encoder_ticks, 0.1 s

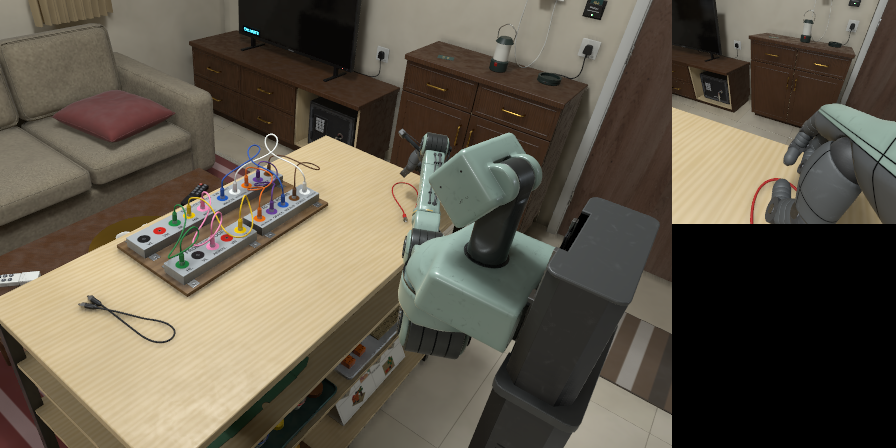R joints 63 65 54 3 -72 36, 521 -756 69, 47 -4 -88, 0 -100 4, 10, tips 22 35 128, 23 77 130, 8 52 90, -14 48 80. Torso joints 344. Base. Camera -118 680 931, 43 -69 -58, -81 -58 9
2767,2787,2668,2084,1226,2462,10,22,35,128,23,77,130,8,52,90,-14,48,80,344,0,0,2048

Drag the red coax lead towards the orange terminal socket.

2789,2809,2579,2102,1300,2469,10,22,35,128,23,77,130,8,52,90,-14,48,80,344,0,0,2048
